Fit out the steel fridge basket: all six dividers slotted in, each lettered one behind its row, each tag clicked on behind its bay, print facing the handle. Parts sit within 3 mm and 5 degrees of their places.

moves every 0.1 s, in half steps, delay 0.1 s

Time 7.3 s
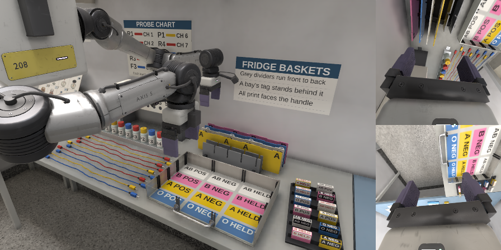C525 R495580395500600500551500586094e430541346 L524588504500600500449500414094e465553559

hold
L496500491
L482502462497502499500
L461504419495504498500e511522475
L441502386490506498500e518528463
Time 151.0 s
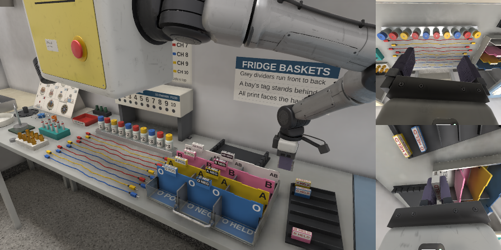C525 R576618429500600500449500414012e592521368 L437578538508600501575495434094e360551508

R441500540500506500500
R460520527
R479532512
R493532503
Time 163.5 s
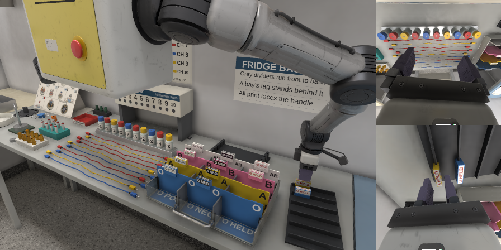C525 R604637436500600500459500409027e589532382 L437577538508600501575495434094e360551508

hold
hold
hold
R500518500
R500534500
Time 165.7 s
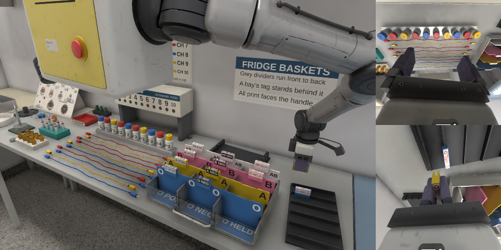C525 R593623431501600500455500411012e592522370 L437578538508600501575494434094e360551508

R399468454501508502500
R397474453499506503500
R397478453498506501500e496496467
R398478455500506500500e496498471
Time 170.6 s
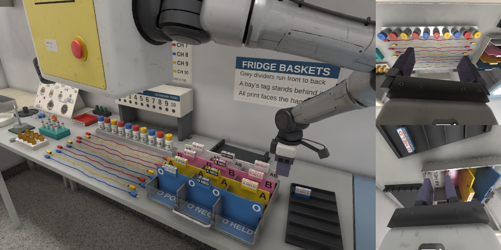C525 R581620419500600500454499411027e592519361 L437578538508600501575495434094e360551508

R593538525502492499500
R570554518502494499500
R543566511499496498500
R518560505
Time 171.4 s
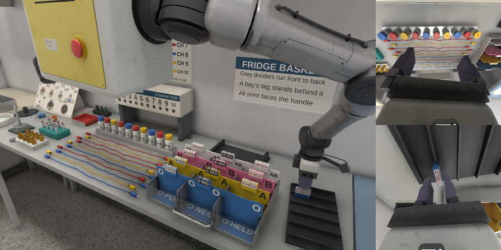C525 R599637425500600500459500409027e590529373 L437578538508600501575495434094e360551508

hold
R500504500
R500518500
R500534500
R497544499
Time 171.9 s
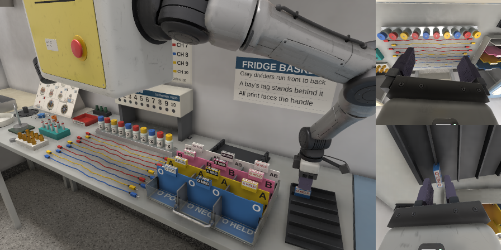C525 R599640425500600500459500409027e590531374 L437578538508600501575494434094e360551508

R499544498500500500473e490526522
R500532500e493518519
R501516502
hold
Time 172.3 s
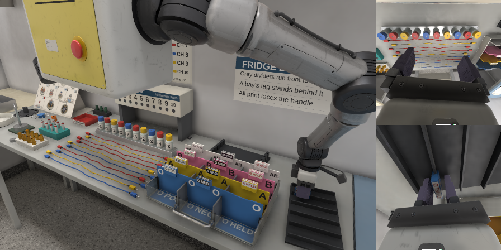C525 R599647425500600500459500409026e588535378 L437578538508600501575495434094e360551508

hold
R502500499
hold
hold
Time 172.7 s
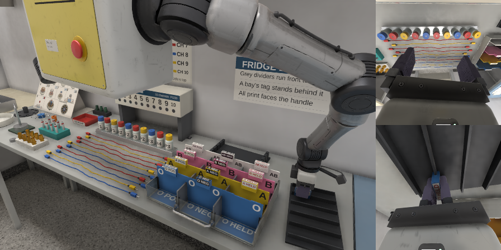C525 R599648425500600500459500409012e588536378 L437578538508600501575495434094e360551508

hold
R500486500
R499470498
R497442497
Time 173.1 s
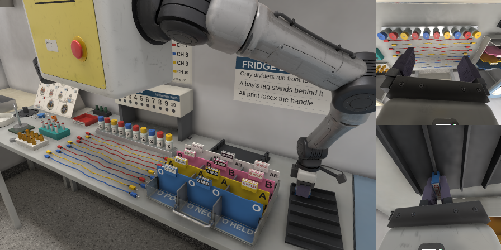C525 R599645425500600500459500409012e589533376 L437578538508600501575495434094e360551508

R487422495501502502500
R470412487501504502500
R452416478500504500500e512444444
R433432469500506500500
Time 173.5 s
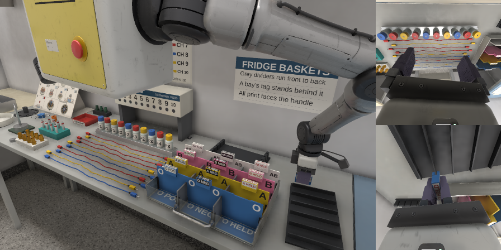C525 R593627422501600500457500410012e592522365 L437578538508600501575494434094e360551508

R417450463500508500500
R406466458499506503500
R403476457499506503500
R403480457500506500500
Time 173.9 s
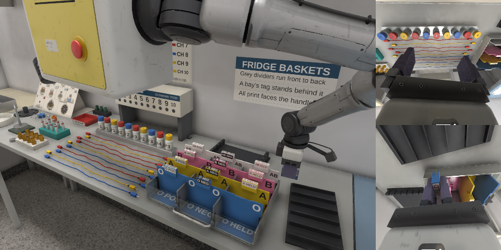C525 R575619414500600500453500412012e591518355 L437578538508600501575494434094e360551508

R403480457500506500500
R403480457
R406482458499506503500e493506485
R407484457498508501500
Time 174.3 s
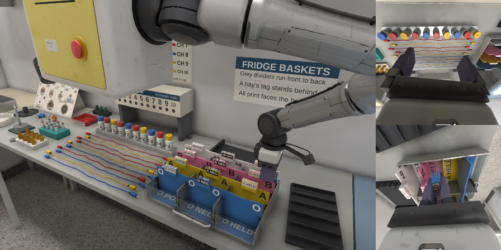C525 R555615404500600500449500414012e589519349 L437578538508600501575494434094e360551508

R412490461500506500500
R429514469500504500500
R453538480
R478544490501502502500
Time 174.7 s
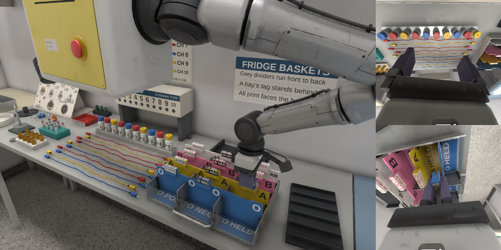C525 R539619397500600500446500416012e588526350 L437578538508600501575495434094e360551508

R493538494
R501524497500500500500
R500512500
hold
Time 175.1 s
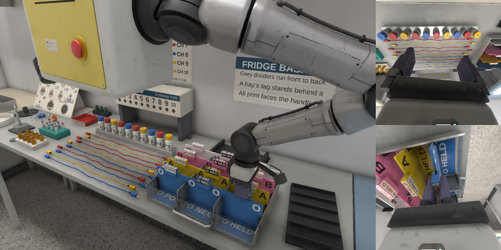C525 R539623397500600500446500416012e587529351 L437578538508600501575495434094e360551508

hold
hold
R501508502
R501518502
R498522501
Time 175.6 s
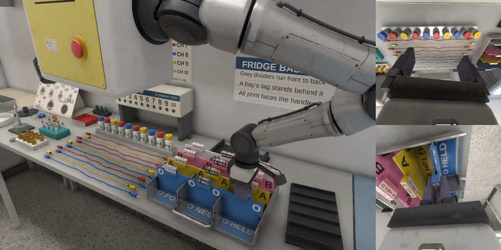C525 R539625397500600500446500416012e587530352 L437578538508600501575495434094e360551508

R500522500
R500524500
R500524500
R500524500
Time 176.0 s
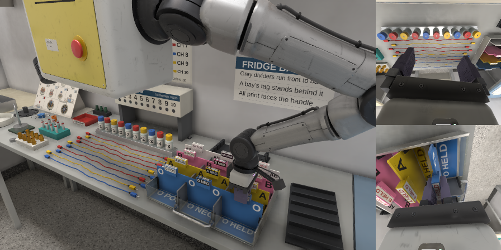C525 R539627397500600500446500416012e587532353 L438578538508600501575494434094e360551508

hold
hold
hold
R500514500500500500515
R500504500
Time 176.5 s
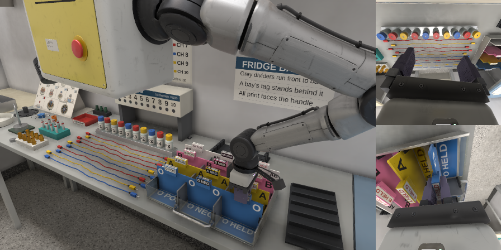C525 R539627397500600499446499416012e587532353 L438578538508600501575494434094e360551508

R500502500
hold
R500500500
hold
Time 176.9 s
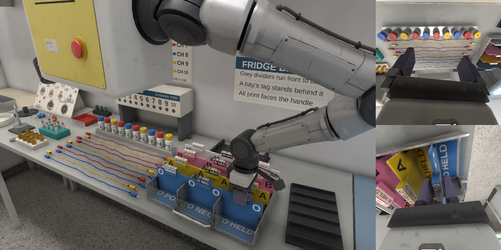C525 R539628397500600500446500416027e587532353 L437577538508600501575495434094e360551508

hold
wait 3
R500490500
R500476500e505484496
R502452499e507470486
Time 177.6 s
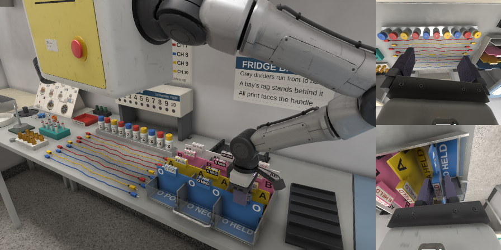C525 R539625397500600500446500416027e587530353 L437578538508600501575495434094e360551508

R506434499e506460475
R523430498
R544438500
R569458501
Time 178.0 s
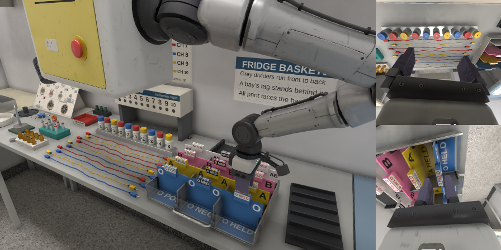C525 R542613397500600500446500416027e588520345 L437578538508600501575494434094e360551508

R587478502
R589490501
R580494501
R557496500
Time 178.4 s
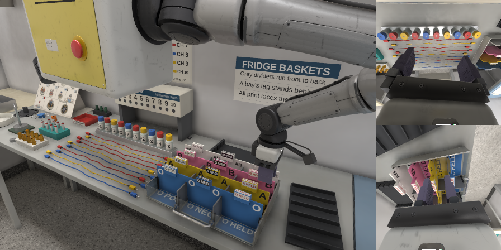C525 R559608397500600500446500416027e586513337 L437578538508600501575494434094e360551508

R536496501
R515498500
hold
hold
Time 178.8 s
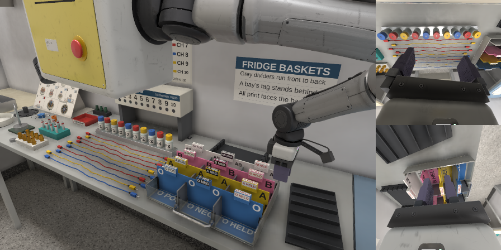C525 R566608397500600500446500416027e586511336 L437578538508600501575494434094e360551508

R500500500
hold
hold
hold
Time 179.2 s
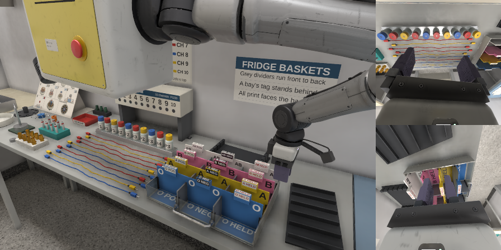C525 R566608397500600500446500416027e586511336 L437578538508600501575495434094e360551508

hold
hold
hold
hold
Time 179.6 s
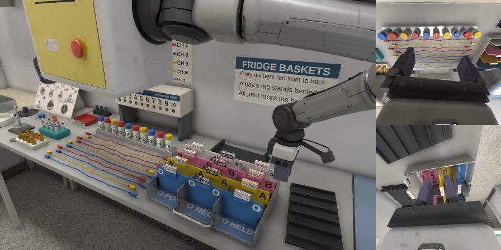C525 R566608397500600500446500416027e586511336 L437578538508600501575495434094e360551508

done
